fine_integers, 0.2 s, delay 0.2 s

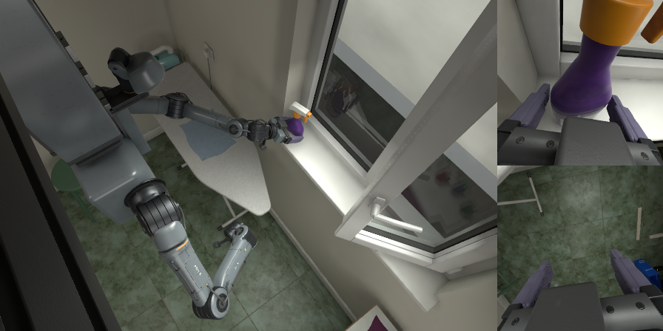R 237 -313 982, 0 0 -100, 0 -100 0, 94. L 683 -111 1287, 85 -15 -50, -18 -98 0, 94. Base. Camera 95 -651 2518, 24 37 -90, 82 -57 -2
23662,-31315,98197,31404,0,12,9400,68310,-11141,128738,26363,-2341,15209,9400,0,0,0

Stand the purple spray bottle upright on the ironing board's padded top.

23646,-31310,98198,31410,-1,7,9400,69382,-11335,128035,26356,-2341,15206,9400,14,-4,0
